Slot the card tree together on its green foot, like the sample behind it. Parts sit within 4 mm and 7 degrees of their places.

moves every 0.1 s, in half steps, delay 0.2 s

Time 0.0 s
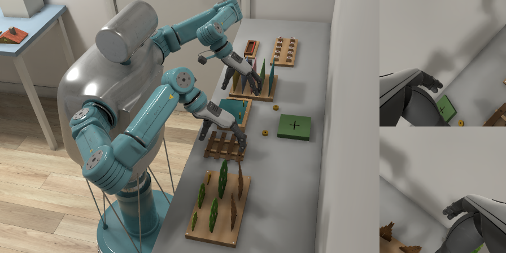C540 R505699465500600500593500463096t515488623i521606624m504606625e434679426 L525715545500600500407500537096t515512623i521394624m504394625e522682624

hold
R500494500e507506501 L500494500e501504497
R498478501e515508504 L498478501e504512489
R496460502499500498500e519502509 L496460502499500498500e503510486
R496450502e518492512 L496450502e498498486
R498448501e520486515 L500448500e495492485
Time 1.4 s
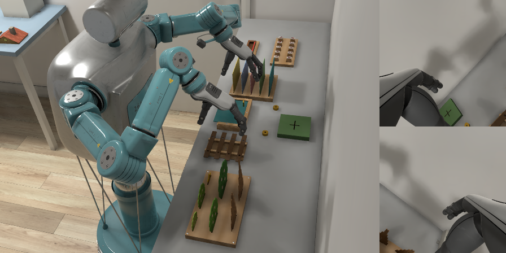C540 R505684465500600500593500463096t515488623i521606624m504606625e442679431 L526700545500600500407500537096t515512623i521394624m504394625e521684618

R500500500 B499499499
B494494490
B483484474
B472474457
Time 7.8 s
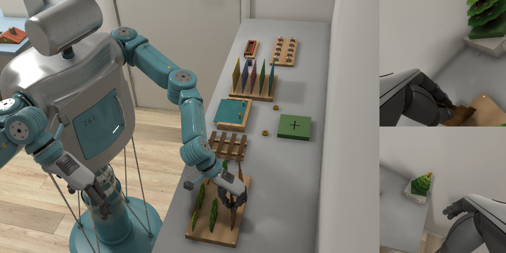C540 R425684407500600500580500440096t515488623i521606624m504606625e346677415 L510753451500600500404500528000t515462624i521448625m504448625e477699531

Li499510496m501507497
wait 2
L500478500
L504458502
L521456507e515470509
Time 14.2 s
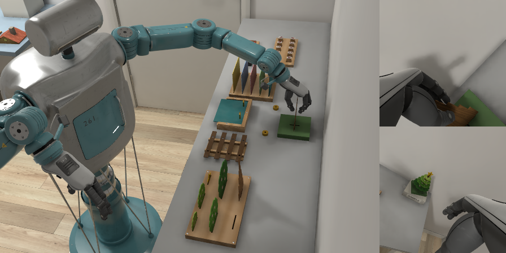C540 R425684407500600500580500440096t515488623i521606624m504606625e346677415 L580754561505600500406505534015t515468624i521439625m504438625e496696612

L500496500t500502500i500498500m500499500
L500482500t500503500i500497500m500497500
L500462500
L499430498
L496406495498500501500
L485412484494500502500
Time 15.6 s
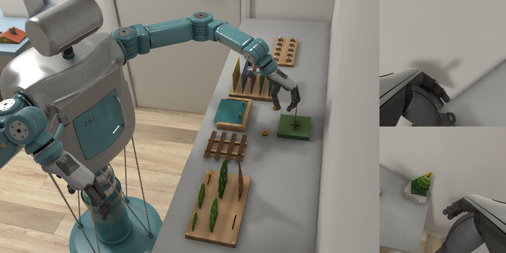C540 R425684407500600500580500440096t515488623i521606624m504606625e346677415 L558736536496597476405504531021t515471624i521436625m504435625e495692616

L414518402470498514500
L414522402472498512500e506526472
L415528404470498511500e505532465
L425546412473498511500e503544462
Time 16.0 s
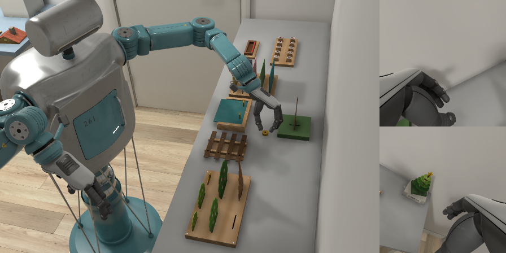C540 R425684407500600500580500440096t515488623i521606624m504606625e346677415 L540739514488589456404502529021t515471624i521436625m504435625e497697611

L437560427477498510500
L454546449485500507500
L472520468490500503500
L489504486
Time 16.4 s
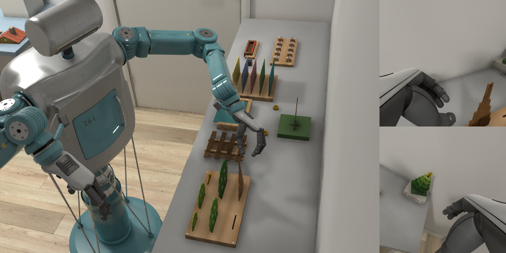C540 R425684407500600500580500440096t515488623i521606624m504606625e346677415 L526747498483580442404500528021t515471624i521436625m504435625e497704605

L496502495
hold
hold
hold
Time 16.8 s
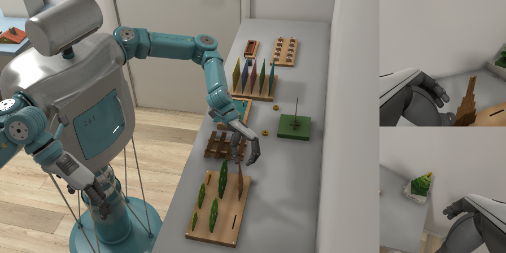C540 R425684407500600500580500440096t515488623i521606624m504606625e346677415 L522750493482577438404500528021t515471624i521436625m504435625e496708602

hold
L501500502
hold
L501500502
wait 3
L498508494
L497516487
L494528477
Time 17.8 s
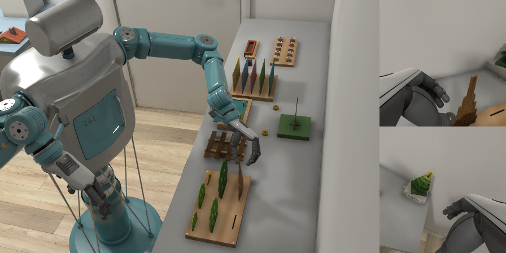C540 R425684407500600500580500440096t515488623i521606624m504606625e346677415 L522750494482577439404500528021t515471624i521436625m504435625e496708602

L492536471
L490534475
L493522482
L498510491
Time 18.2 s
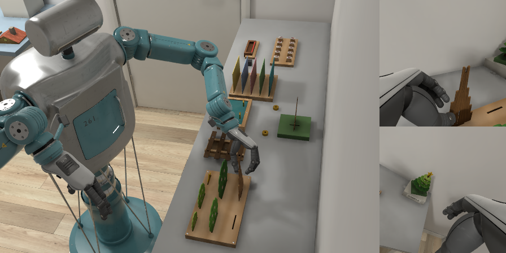C540 R425684407500600500580500440096t515488623i521606624m504606625e346677415 L521757488482577439404500528021t515471624i521436625m504435625e496713597

hold
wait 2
Lt500496500i500503500m500504500
hold
Li500504500m500505500
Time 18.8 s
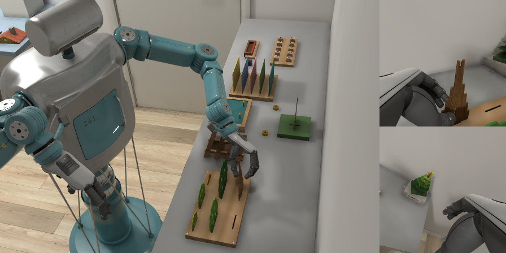C540 R425684407500600500580500440096t515488623i521606624m504606625e346677415 L521758487482577439404500528021t515471624i521436625m504435625e495714596

Lt500497500i500504500m500505500
Lt500497500i500504500m500505500
Li500504500m500505500
L500500500498500501500t500497500i500504500m500505500
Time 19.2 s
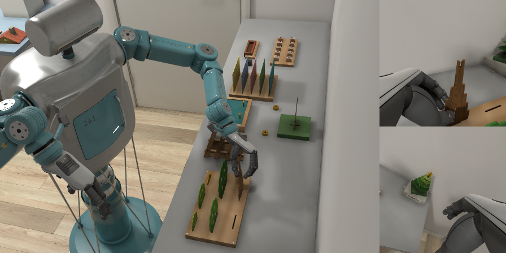C540 R425684407500600500580500440096t515488623i521606624m504606625e346677415 L521758487482577439404500528012t515467624i521440625m504441625e495714596

Lt500497500i500504500m500505500
Lt500497500i500504500m500504500
Lt500497500i500504500m500503500
Lt500498499i500501499m500501499
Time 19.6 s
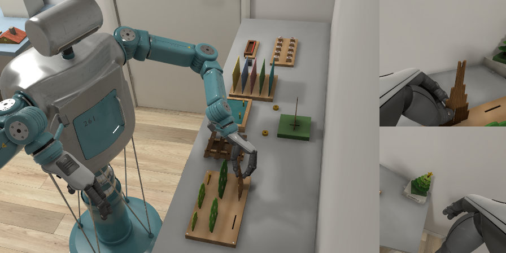C540 R425684407500600500580500440096t515488623i521606624m504606625e346677415 L521758487482576438404500528003t515463624i521445625m504447625e495714596

Lt501493497i499503498m500503498
Lt501487495i499506497m501505497
Lt501486495i499507497
Lt501488496i500507497m500506497
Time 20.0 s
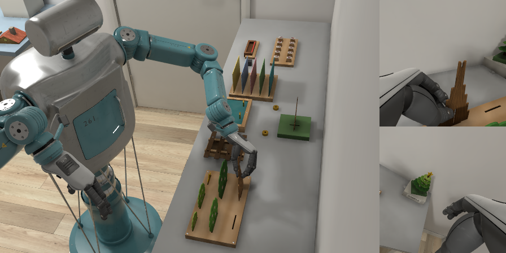C540 R425684407500600500580500440096t515488623i521606624m504606625e346677415 L521758487482576438404500528000t515462624i521448624m504448625e495714596

Lm500506497
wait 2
L500482500
L500460500e510476503
L504438502e512464506
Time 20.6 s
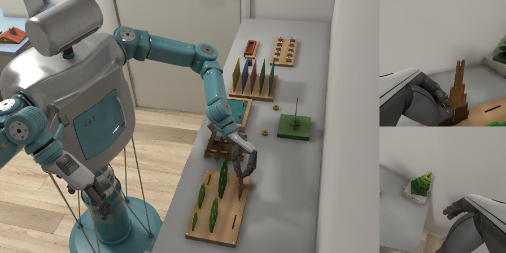C540 R425684407500600500580500440096t515488623i521606624m504606625e346677415 L521758487482576438404500528000t515461623i521449624m504448625e495714596

L507424505500496500500e512462506
L522412521502486499500e510460515
L538404541502476499500e507458525
L558394566502460499500e505454535
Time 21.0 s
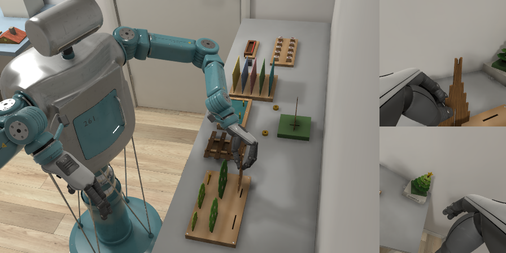C540 R425684407500600500580500440096t515488623i521606624m504606625e346677415 L521747487483576438404500527000t515461623i521448624m504448625e497708597

L571396589502446499500e502454537
L575416604502438499500e499462537
L576444611500434497500e495474532
L573472613502432496500e494486525
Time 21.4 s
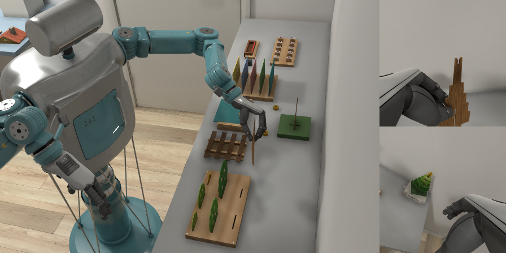C540 R425684407500600500580500440096t515488623i521606624m504606625e346677415 L533725501501577436400501500000t515461623i521448624m504448625e498698603

L571490615502430496500e495492519
L571502615503430498500e497498510
L571504612503430498500e500498503
L571504612503430498500
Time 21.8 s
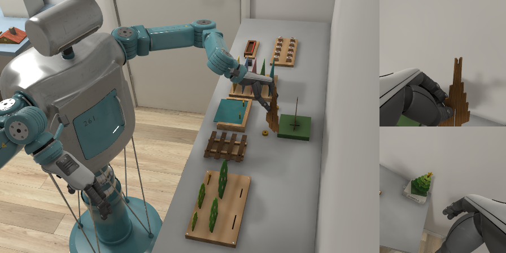C540 R425684407500600500580500440096t515488623i521606624m504606625e346677415 L550717525532577445412503453000t515461623i521448624m504448625e497694610

L570504610502432496500
L564506600503438498500
L556506586502448499500
L540504560502462499500
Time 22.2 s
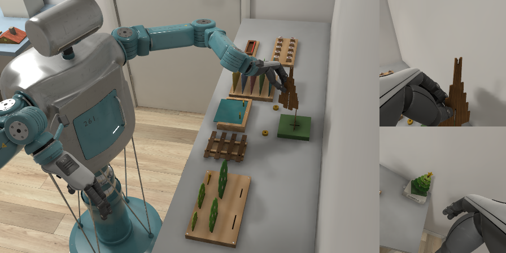C540 R425684407500600500580500440096t515488623i521606624m504606625e346677415 L567718552557577471450505414000t515461623i521448624m504448625e498695609

L524502537502476499500e504494486
L511500517502488499500
hold
hold
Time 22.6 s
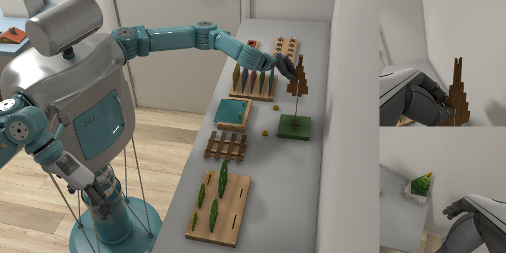C540 R425684407500600500580500440096t515488623i521606624m504606625e346677415 L574718563562577485471505405000t515461623i521448624m504448625e498694606

hold
L503506500499500498500
L503514500497498500500
L501518502
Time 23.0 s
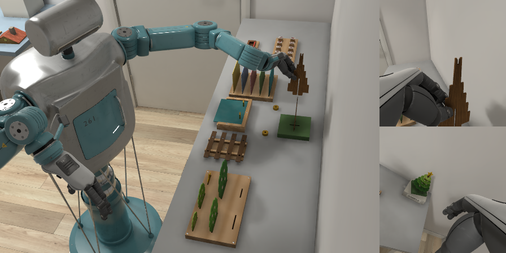C540 R425684407500600500580500440096t515488623i521606624m504606625e346677415 L575718564563577487473506404000t515461623i521448624m504448625e498694606

L500522500498500501500
L501528502
L501534502
L500542500
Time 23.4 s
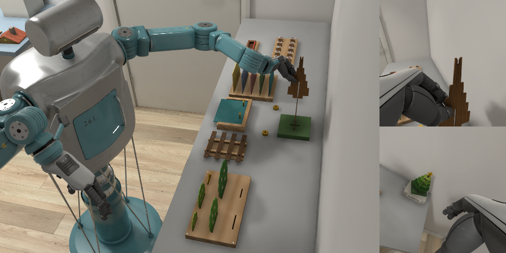C540 R425684407500600500580500440096t515488623i521606624m504606625e346677415 L575723564563576486473504404000t515461623i521448624m504448625e498695606

L499550498
L500562500
L500568500
L500572500e496522495
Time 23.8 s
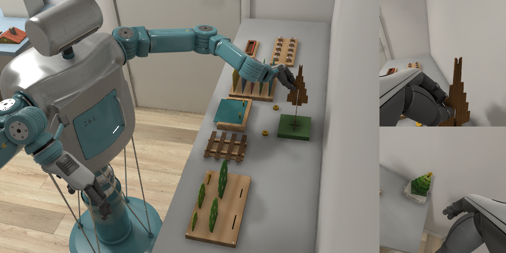C540 R425684407500600500580500440096t515488623i521606624m504606625e346677415 L575732564563577486473504404000t515461623i521448624m504448625e498699606

L500572500e497520492
L500564500e497520492
L500554500
L499538498
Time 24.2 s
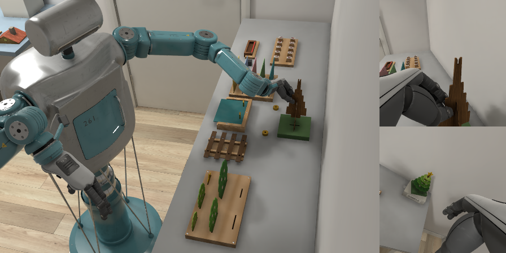C540 R425684407500600500580500440096t515488623i521606624m504606625e346677415 L575747564563577486473504404000t515461623i521448624m504448625e497704605

L500524500
hold
hold
L500500500
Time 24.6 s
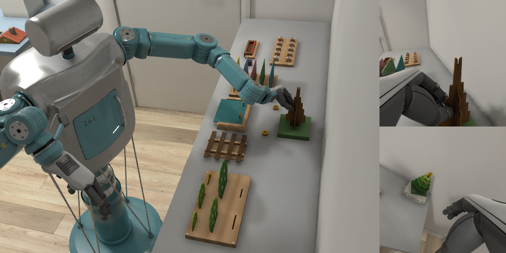C540 R425684407500600500580500440096t515488623i521606624m504606625e346677415 L575755564563577486473504404000t515461623i521448624m504448625e496707604

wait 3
L498500501
hold
L498502501
L500506500
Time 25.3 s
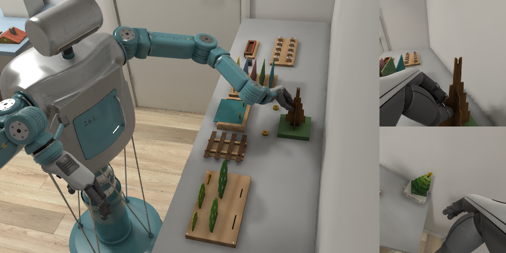C540 R425684407500600500580500440096t515488623i521606624m504606625e346677415 L575755564563577486473504404000t515461623i521448624m504448625e496707604

L500508500
L500510500
L500512500
L500512500
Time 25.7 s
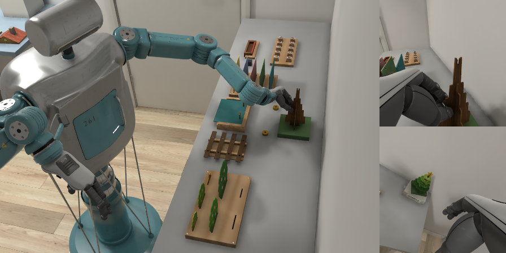C540 R425684407500600500580500440096t515488623i521606624m504606625e346677415 L575756564563576486473504404000t515461623i521448624m504448625e496708604

L500512500
L499510498
L499508498
L500504500
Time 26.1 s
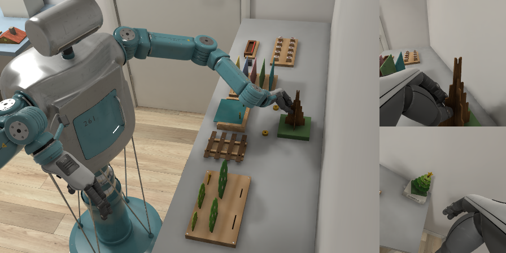C540 R425684407500600500580500440096t515488623i521606624m504606625e346677415 L575758565563576486473504404000t515461623i521448624m504448625e496709603

hold
hold
Lt501492497i499504499m500504498
Lt500498499i500501499m500501499
Lt500501500i500499500m500499500
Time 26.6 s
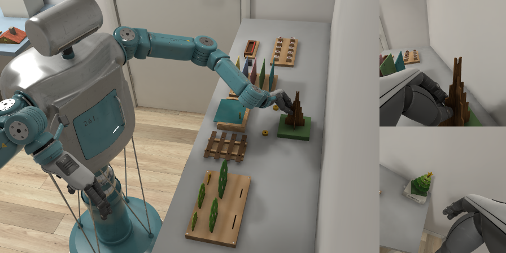C540 R425684407500600500580500440096t515488623i521606624m504606625e346677415 L575759564563576486473504404000t516461623i521448624m504448625e496709603

Lt500501500m500498500
Lt500502500i500498500m500498500
Lt500502500i500498500m500497500
Lt500505500i500494500m500493500
Li500494501m500493501
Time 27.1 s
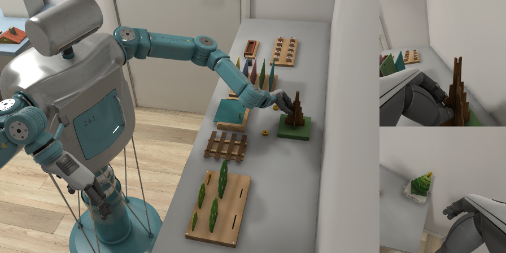C540 R425684407500600500580500440096t515488623i521606624m504606625e346677415 L575759564563577486473504404002t515463623i521446624m504446625e496709603

Lt500503501i500495501m500494500
Lt500502501i500497501
Lm500499500
hold
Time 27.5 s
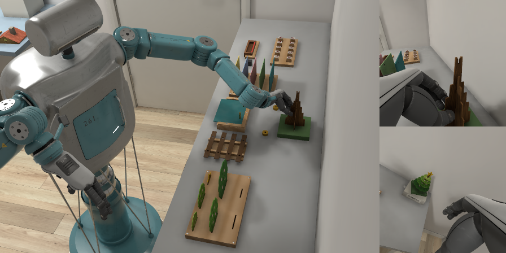C540 R425684407500600500580500440096t515488623i521606624m504606625e346677415 L575759564563577486473504404013t515467624i521440625m504439625e496709603

Li500499500
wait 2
L488486502t500503500i500497500m500497500
L475470504t500506500i500494500m500494500
L461444506500502500500t500505500
L451422503503504500500
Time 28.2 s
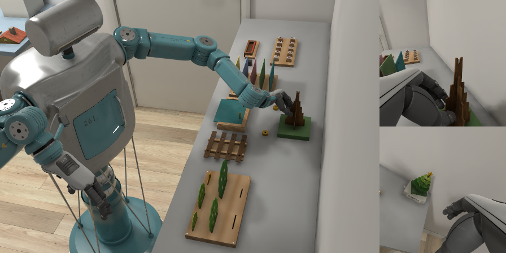C540 R425684407500600500580500440096t515488623i521606624m504606625e346677415 L573757565563577486473504404019t515470624i521437625m504436625e495708605

L441410483510512500500e501462530
L432412457516524500500
L426442426524538501500
L421476404530548502500
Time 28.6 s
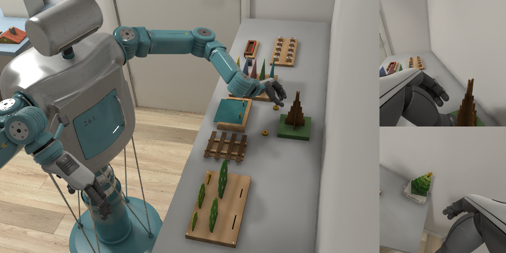C540 R425684407500600500580500440096t515488623i521606624m504606625e346677415 L564743564562577485469507405027t515474624i521432625m504432625e495703611

L417496390534554501500e514504453
L415498387536556500500e515500442
L413498385536556500500e514500435
L413498385535556503500e512500429
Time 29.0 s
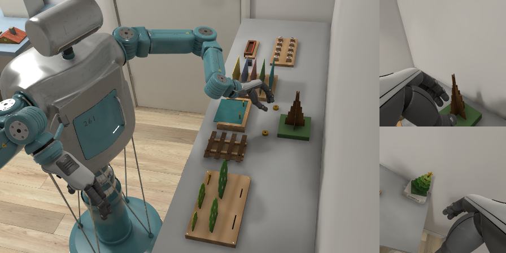C540 R425684407500600500580500440096t515488623i521606624m504606625e346677415 L547736545557580482441524423027t515474624i521432625m504432625e497702606

L415500387535556503500e509498421
L415500384534556501500e505494417
L415498384534556501500e501490412
L415500386532554502500e497486413
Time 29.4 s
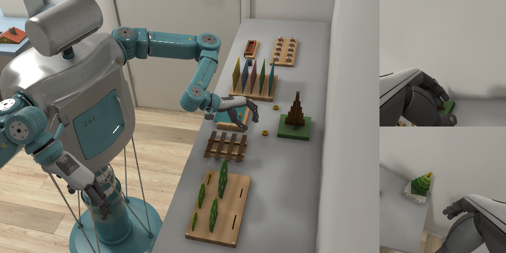C540 R425684407500600500580500440096t515488623i521606624m504606625e346677415 L529736521549586482417540462027t515474624i521432625m504432625e500702591

L423514397530550502500e492490419
L432524411527544502500e488496430
L452520436520532502500
L470508460511520501500
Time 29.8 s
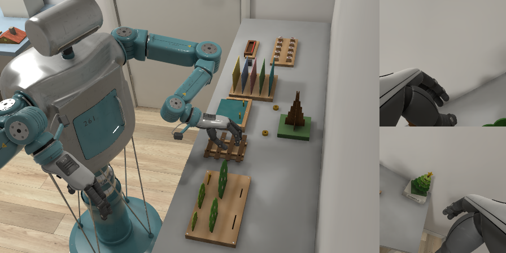C540 R425684407500600500580500440096t515488623i521606624m504606625e346677415 L511737498542590486410543506027t515474624i521432625m504432625e499700572

L486502483506510501500
hold
hold
L499506498
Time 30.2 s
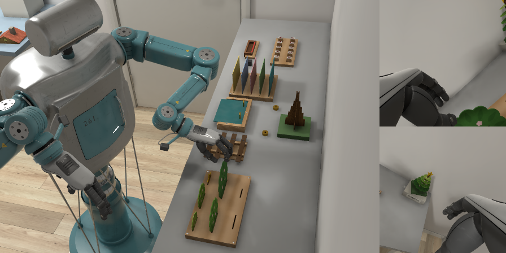C540 R425684407500600500580500440096t515488623i521606624m504606625e346677415 L503739488539591489413541526027t515474624i521432625m504432625e497699564

L498514497498500501500
L496530498
L494544499
L494544502
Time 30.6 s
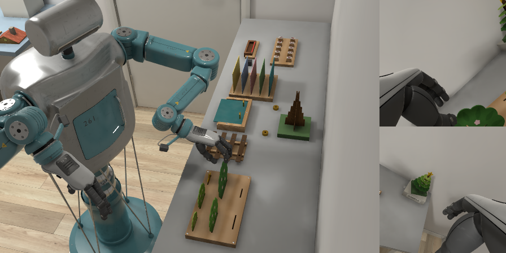C540 R425684407500600500580500440096t515488623i521606624m504606625e346677415 L503741488539591489412541526027t515474624i521432625m504432625e497700564

L496534501e496512498
L498518501
hold
hold
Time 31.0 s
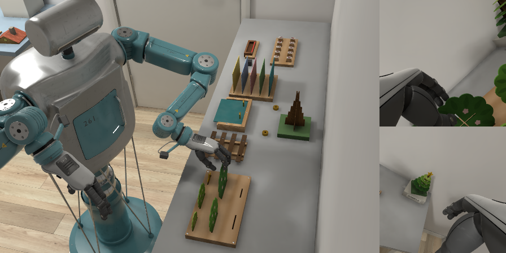C540 R425684407500600500580500440096t515488623i521606624m504606625e346677415 L502750488539591489412541526027t515474624i521432625m504432625e496704564

hold
Lt499494500i501504500m500505500
Lt500486497
Lt501486497i500504500m500505500
Lt502486496i500504500
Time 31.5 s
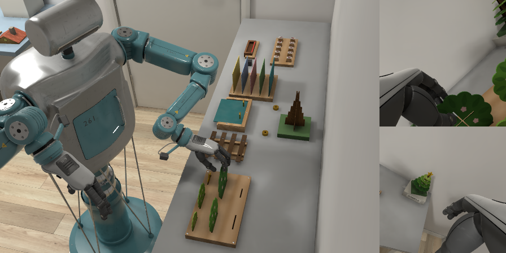C540 R425684407500600500580500440096t515488623i521606624m504606625e346677415 L502750488539591488412541526022t515471624i522434625m504434626e496705564

Lt502489497i500504500
Lt502490497i500504500
Lt502491497i500504500
Lt502491497i499504500
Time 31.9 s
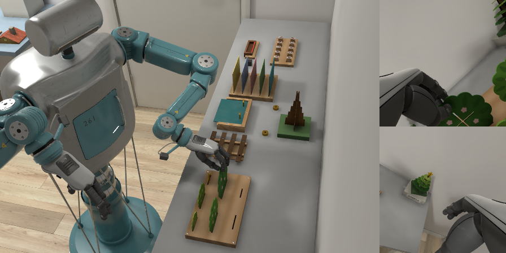C540 R425684407500600500580500440096t515488623i521606624m504606625e346677415 L502750488539591488412541526001t517454620i522439626m504438625e496705564

Lt501491496
Lt501491496i499504500
Lt501491496i499504500m500501499
Lm500502498
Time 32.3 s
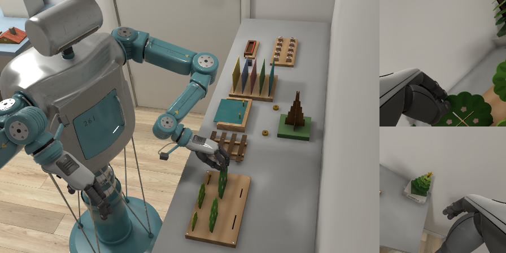C540 R425684407500600500580500440096t515488623i521606624m504606625e346677415 L502750488539591488412541526000t518449619i521438627m504437626e496705564

Lt500493497i500507498m500503498
L500490500
L500472500502502499500
L510454510508508497500
L526442526516516495500
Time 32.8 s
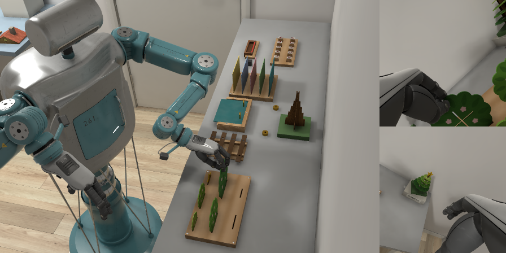C540 R425684407500600500580500440096t515488623i521606624m504606625e346677415 L502749488539591488412540526000t517448619i522438627m504437625e496704564

L551442551528526493500e529436574
L582450580538538490500e528428618
L596460598547546488500e515432641
L593466597550552486500e498444642
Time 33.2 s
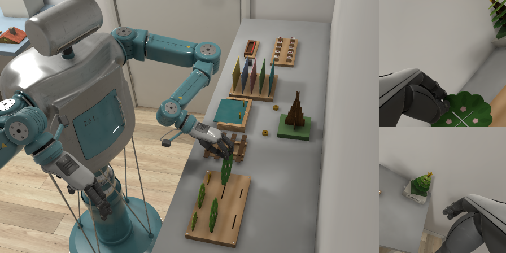C540 R425684407500600500580500440096t515488623i521606624m504606625e346677415 L507738494541591494418540540000t517448619i522438627m504437625e500695572

L576472580552554484500e487456612
L555482559552552484500e486466578
L539492543553552486500e487472548
L534496537554552485500e489474532
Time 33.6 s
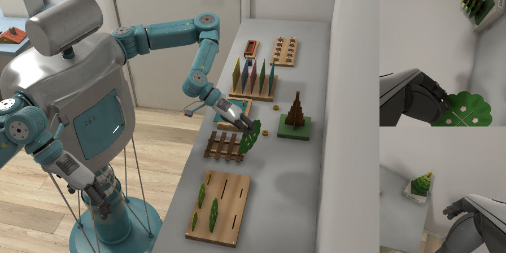C540 R425684407500600500580500440096t515488623i521606624m504606625e346677415 L527731513551586509443526578000t517448619i522438627m504437625e500683600

L530496535553552483500
L529496536552552484500
L529498536553554486500
L530496535554554485500
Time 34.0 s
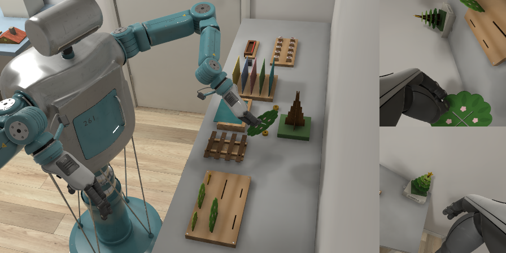C540 R425684407500600500580500440096t515488623i521606624m504606625e346677415 L535729522565573518478496597000t517448619i522438627m504437625e498678608

L529496536554552485500
L530496538552552484500
L530498538552552484500
L530498538554554485500e494482505
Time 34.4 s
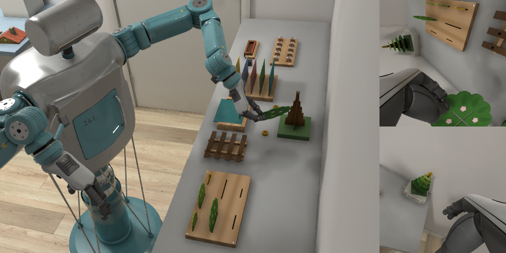C540 R425684407500600500580500440096t515488623i521606624m504606625e346677415 L541728530579559515513459590000t517448619i522438627m504437625e496674612

L530496538554554485500e494480505
L531494539553552483500
L531496539553552483500
L531496539553552486500e497506510
